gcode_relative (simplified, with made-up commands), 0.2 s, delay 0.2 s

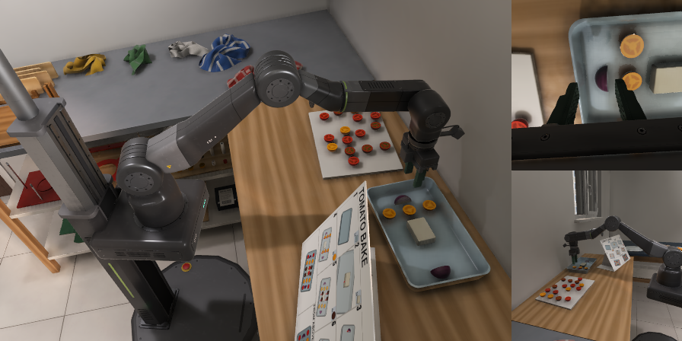R 785 88 94, -2 0 -100, 28 -96 0, 44. Base. Camera 540 -705 938, -17 69 -71, 99 11 -13

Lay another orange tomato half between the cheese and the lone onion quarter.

G91 G1 X-31.6 Y29.1 Z2.5 A-0.7 B1.1 C8.1 S43.7
